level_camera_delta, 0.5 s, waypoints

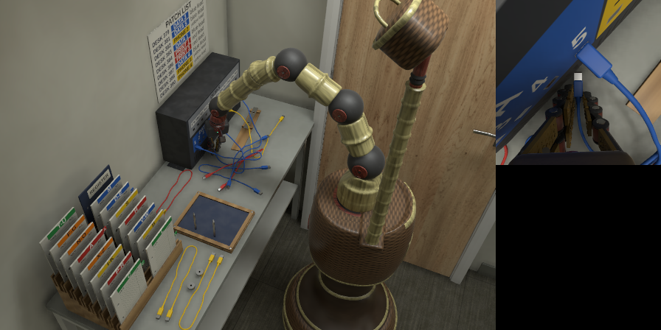R -148 1485 1593, -12 98 18, 93 5 36, 13. Camera 2308, 0 71 71, 100 0 0

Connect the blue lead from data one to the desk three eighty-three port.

R511364503500489499487
